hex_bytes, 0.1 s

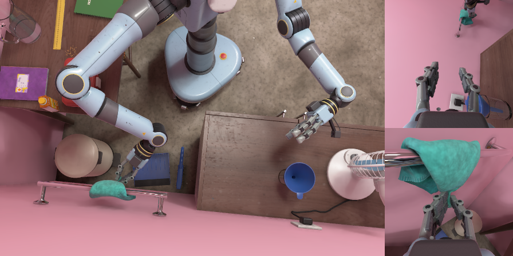R -265 1111 -34, -63 38 -68, -77 -22 60, 4. L 338 987 111, -79 -3 -62, -15 98 13, 48. Camera 2055, 0 99 14, 100 0 0

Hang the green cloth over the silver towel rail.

800800800800800800FFF8008008008008008008AE
